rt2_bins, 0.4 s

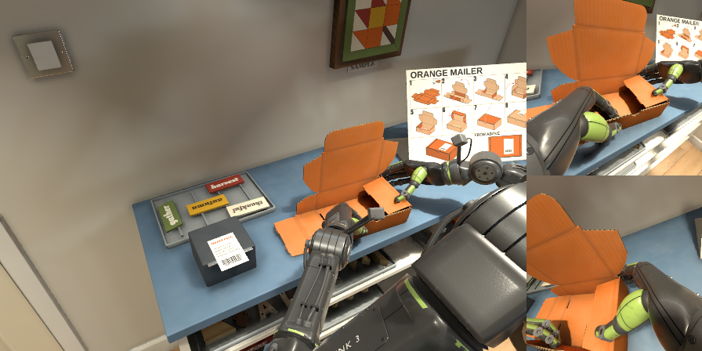R 460 -65 63, 14 86 -50, 98 -20 -9, 96, tips 16 -6 123, 21 108 123, 4 106 125, -12 107 122, -27 101 104. L 387 71 42, 0 -72 -70, -97 17 -18, 0, tips 14 -42 124, 19 -54 125, 4 -54 125, -12 -52 122, -28 -50 109. Base. Camera -55 514 620, 75 -33 -58, -42 -90 -4

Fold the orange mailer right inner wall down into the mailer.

0 128 128 128 128 128 128 0 128 128 128 128 126 129 128 128 128 128 128 128 128 128 128 128 128 128 128 128 128 255 129 128 129 128 128 128 128 129 128 128 128 128 128 128 128 128 128 128
